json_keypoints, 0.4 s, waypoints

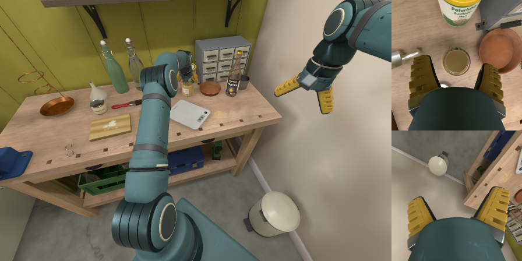R 532 16 333, 0 0 -100, 0 100 0, 87. L 704 590 114, 41 27 -87, 55 -84 -1, 75. Camera 72 47 617, 51 39 -76, 60 -80 0
{"right": {"points": [531.9, 15.8, 452.6, 531.9, -37.7, 332.6, 531.9, 69.3, 332.6]}, "left": {"points": [654.7, 557.3, 218.1, 730.0, 550.5, 113.6, 678.2, 629.9, 114.1]}}

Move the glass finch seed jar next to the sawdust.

{"right": {"points": [531.6, 15.6, 452.8, 531.6, -37.8, 332.8, 531.6, 69.1, 332.8]}, "left": {"points": [659.6, 561.3, 206.0, 735.1, 555.0, 101.7, 683.8, 633.7, 102.2]}}
